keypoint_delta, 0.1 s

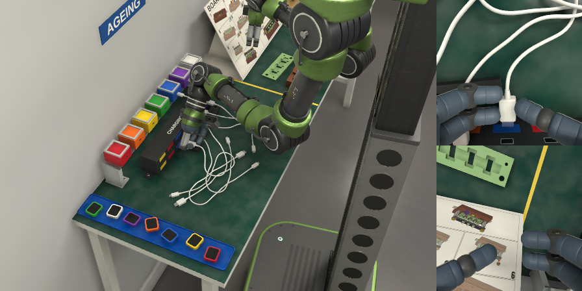R 115 1135 1588, -8 100 1, -12 0 -99, 22, tips 0 -20 130, 12 19 131, -12 19 130. L -82 1258 1207, -4 100 -4, -48 -6 -87, 11, tips 0 14 129, 12 -15 130, -12 -15 130. Base. Camera 1292, 0 72 69, 100 0 0

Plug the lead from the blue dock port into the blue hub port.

R500500500499500496500500505t500499499i500500501m500500500 L491500500508502516498500496t500497499i500501499m500503499 B500500500
